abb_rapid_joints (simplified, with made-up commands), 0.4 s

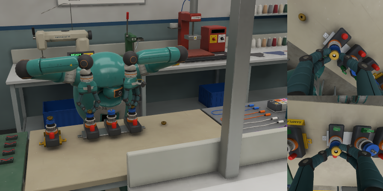R joints 126 72 -73 113 110 -96 -25, 452 -163 136, 0 0 -100, -10 100 0, 18, tips 0 -17 145, 12 17 146, -12 18 146. L joints 134 54 -80 104 -68 91 29, 455 48 137, 1 0 -100, 63 -78 1, 19, tips 0 18 146, 12 -18 147, -12 -18 147. Torso joints 368. Base. Camera 1867 -319 688, -90 28 -33, 30 96 -1
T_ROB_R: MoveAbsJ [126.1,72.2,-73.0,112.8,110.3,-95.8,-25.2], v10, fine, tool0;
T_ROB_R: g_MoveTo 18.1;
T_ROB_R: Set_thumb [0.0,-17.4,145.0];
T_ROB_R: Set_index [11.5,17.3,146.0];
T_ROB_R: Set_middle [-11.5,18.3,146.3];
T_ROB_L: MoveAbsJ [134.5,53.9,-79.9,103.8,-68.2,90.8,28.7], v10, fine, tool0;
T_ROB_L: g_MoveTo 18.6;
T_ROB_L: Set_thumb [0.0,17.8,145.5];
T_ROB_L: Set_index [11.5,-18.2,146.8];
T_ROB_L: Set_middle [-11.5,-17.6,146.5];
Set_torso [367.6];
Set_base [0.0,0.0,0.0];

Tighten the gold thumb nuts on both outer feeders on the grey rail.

T_ROB_R: MoveAbsJ [129.9,72.6,-78.1,112.6,111.7,-93.4,25.2], v60, fine, tool0;
T_ROB_R: g_MoveTo 3.1;
T_ROB_R: Set_thumb [0.0,-2.6,139.0];
T_ROB_R: Set_index [11.5,5.5,142.1];
T_ROB_R: Set_middle [-11.5,5.5,142.4];
T_ROB_L: MoveAbsJ [130.3,53.0,-74.3,104.0,-70.6,94.3,-21.3], v60, fine, tool0;
T_ROB_L: g_MoveTo 3.9;
T_ROB_L: Set_thumb [0.0,5.7,140.9];
T_ROB_L: Set_index [11.5,-9.4,143.9];
T_ROB_L: Set_middle [-11.5,-8.0,143.4];
Set_base [0.0,-0.1,0.0];
